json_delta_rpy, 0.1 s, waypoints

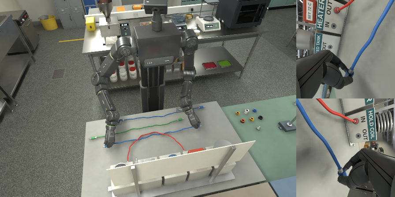R 448 -418 886, 10 -53 -84, 98 19 0, 5, tips 13 26 104, 13 50 105, 6 38 53, -8 34 49, -18 33 44. L 423 208 885, 6 54 -84, -99 10 0, 4, tips 12 -28 104, 13 -52 105, 6 -37 53, -8 -35 48, -18 -34 44. Base. Camera 1070 -240 1932, -68 11 -72, 19 98 -3

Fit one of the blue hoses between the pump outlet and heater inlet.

{"right": {"position": {"x": 7.6, "y": 106.4, "z": 82.3}, "rotation": {"roll": 11.7, "pitch": 9.6, "yaw": 37.8}, "grip": 0.00, "thumb": {"thumb_x": 2.8, "thumb_y": 24.0, "thumb_z": -9.7}, "index": {"index_x": 4.9, "index_y": -22.3, "index_z": -10.8}, "middle": {"middle_x": 0.0, "middle_y": 0.2, "middle_z": -0.2}, "ring": {"ring_x": 0.0, "ring_y": 0.3, "ring_z": -0.3}, "little": {"little_x": 0.2, "little_y": 0.2, "little_z": -0.3}}, "left": {"position": {"x": 21.6, "y": 5.2, "z": 76.6}, "rotation": {"roll": -11.9, "pitch": 2.5, "yaw": -35.9}, "grip": 0.00, "thumb": {"thumb_x": 3.2, "thumb_y": -23.6, "thumb_z": -10.0}, "index": {"index_x": 4.9, "index_y": 23.7, "index_z": -10.8}, "middle": {"middle_x": 0.0, "middle_y": -0.8, "middle_z": -0.6}, "ring": {"ring_x": -0.1, "ring_y": 1.1, "ring_z": 0.5}, "little": {"little_x": 0.1, "little_y": -0.8, "little_z": -0.7}}, "base": {"forward": 0.7, "left": 0.0, "turn_left": 0.0}}
